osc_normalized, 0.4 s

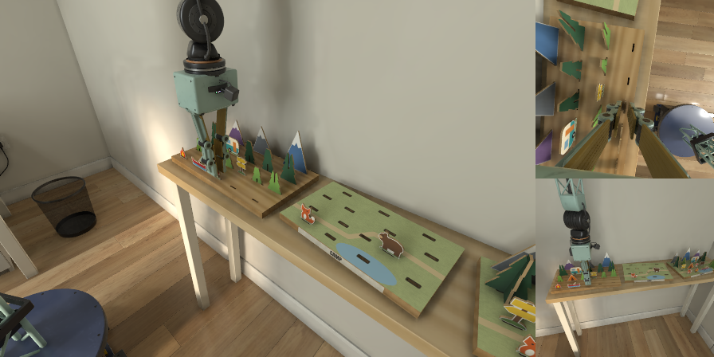R 577 355 821, 0 0 -100, -52 -86 0, 16. Camera 844 -232 1184, -18 82 -54, 98 21 0

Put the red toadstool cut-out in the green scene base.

[-0.001, -0.002, -0.042, -0.002, 0.004, -0.001, 0.82]
